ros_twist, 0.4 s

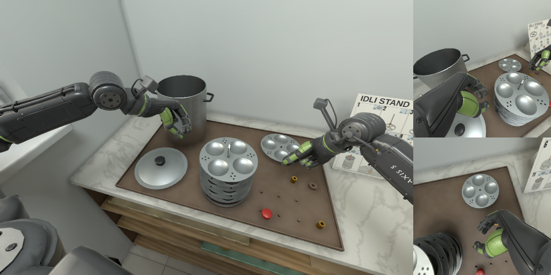R 542 -64 993, -30 62 -72, 77 -30 -57, 25, tips 15 27 124, 24 67 125, 6 67 125, -10 40 66, -21 39 59. L 433 255 1098, 0 -49 -87, -100 0 0, 12, tips 15 -34 124, 24 -60 125, 6 -60 125, -10 -40 66, -22 -39 59. Base. Camera 100 35 1441, 67 29 -68, 40 -92 0

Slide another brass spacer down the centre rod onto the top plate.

right_twist: {linear: {x: 0.038, y: -0.096, z: -0.091}, angular: {x: -0.27, y: -1.04, z: 0.41}}
right_gripper: {position: 0.024}
right_thumb: {thumb_x: 0.000, thumb_y: 0.000, thumb_z: 0.000}
right_index: {index_x: 0.000, index_y: 0.000, index_z: 0.000}
right_middle: {middle_x: 0.000, middle_y: 0.000, middle_z: 0.000}
right_ring: {ring_x: 0.000, ring_y: 0.000, ring_z: 0.000}
right_little: {little_x: 0.000, little_y: 0.000, little_z: 0.000}
left_twist: {linear: {x: 0.000, y: 0.000, z: 0.000}, angular: {x: 0.00, y: 0.00, z: 0.00}}
left_gripper: {position: 0.012}
left_thumb: {thumb_x: 0.000, thumb_y: 0.000, thumb_z: 0.000}
left_index: {index_x: 0.000, index_y: 0.000, index_z: 0.000}
left_middle: {middle_x: 0.000, middle_y: 0.000, middle_z: 0.000}
left_ring: {ring_x: 0.000, ring_y: 0.000, ring_z: 0.000}
left_little: {little_x: 0.000, little_y: 0.000, little_z: 0.000}
cmd_vel: {linear: {x: 0.000, y: 0.000}, angular: {z: 0.000}}
